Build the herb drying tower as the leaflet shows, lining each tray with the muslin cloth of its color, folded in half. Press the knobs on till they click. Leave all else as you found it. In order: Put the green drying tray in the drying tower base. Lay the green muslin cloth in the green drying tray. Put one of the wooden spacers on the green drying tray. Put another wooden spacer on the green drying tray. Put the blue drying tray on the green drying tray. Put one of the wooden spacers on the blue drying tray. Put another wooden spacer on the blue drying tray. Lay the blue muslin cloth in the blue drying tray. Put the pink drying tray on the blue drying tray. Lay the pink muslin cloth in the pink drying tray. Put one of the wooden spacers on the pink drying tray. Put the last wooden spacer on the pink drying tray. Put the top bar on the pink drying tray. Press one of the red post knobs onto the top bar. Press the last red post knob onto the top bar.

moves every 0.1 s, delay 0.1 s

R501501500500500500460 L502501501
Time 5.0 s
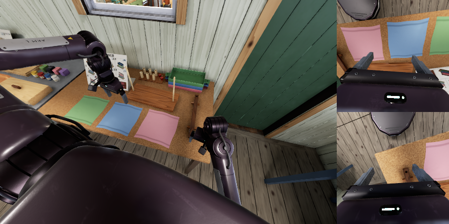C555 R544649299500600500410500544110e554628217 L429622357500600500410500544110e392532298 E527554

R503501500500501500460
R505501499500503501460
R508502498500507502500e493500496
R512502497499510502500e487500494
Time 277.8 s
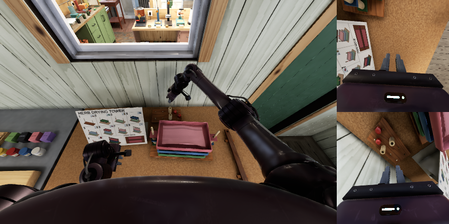C555 R503654378475595518442500418016e559584302 L438658280500600506500506400016e444612187 E500554

R500536498
R501542498
R501538499
R501523498
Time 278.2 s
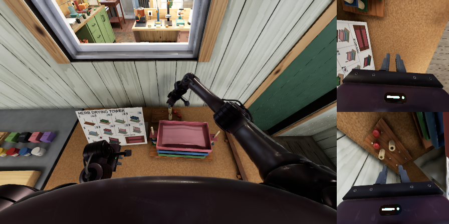C556 R503669378475595517443500418039e555586301 L438658280500600506500506400016e444612187 E500554

R500506498
hold
hold
hold
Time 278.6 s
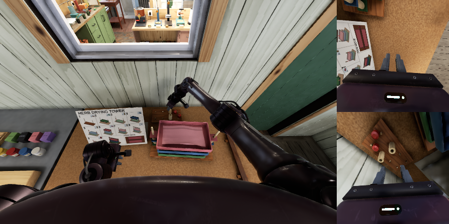C555 R503673378475595518443500418042e552587301 L438658280500600506500506400016e444612187 E500554

hold
R501499498
R501503498e496501501 L501504499e499506503
R501509498e496507502 L501510499e499513503
R500515498e497515501 L500516499e499520503
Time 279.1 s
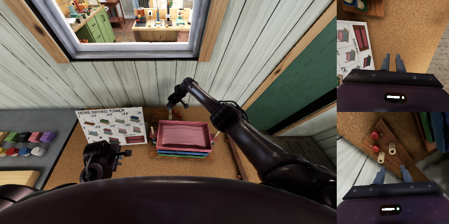C555 R503673378475595517443500418042e552586301 L438659280500600506500506400016e444611187 E500554

R501521498e495519501 L500522499e499522503
R501525498e493518500 L500525499e501522502
R500522499e494518501 L501522499e501522502
R501519499e496519501 L501521498e500522502
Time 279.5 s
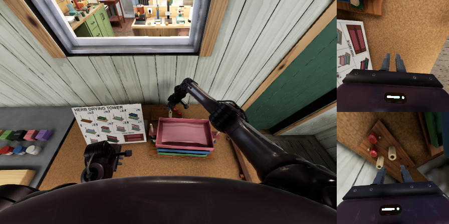C556 R503674378475595517443500418042e551586301 L438660280500600506500506400016e444611187 E500554

R501518498e498519500 L500520498e499522502
R501518497e498519500 L500519499e499522503
R501519498e497518500 L501519499e499522503
R501519498e497518501 L501519499e499522503
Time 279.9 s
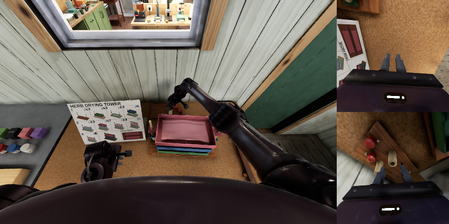C555 R503674378475595517443500418042e551587301 L438660280500600506500506400016e444612187 E500554

R501519498e497518501 L500519499e499522503
R501518498e497519500 L500519499e499522503
R500515498e499519500 L501516499e498522503
R501509498e502517501 L501510499e497520503
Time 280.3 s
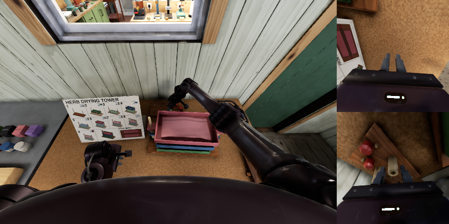C556 R503674378475595517443500418042e551586301 L438660280500600506500506400016e444611187 E500554

hold
R500499498
R500499498
hold
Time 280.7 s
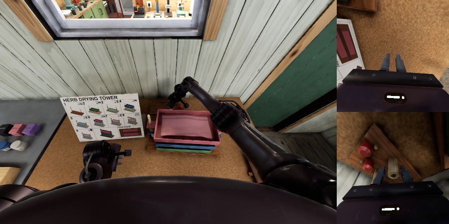C556 R503672379475595518443500418042e552587301 L438658280500600506500506400016e443612187 E500554

hold
R500499498500500500495
hold
R501499498
hold
R501499498500500500495
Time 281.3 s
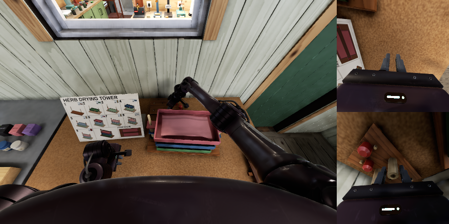C556 R503672379475595518443500418037e552587301 L438658280500600506500506400016e444612187 E500554

hold
R500499498500500500495
hold
R501499498500500501495
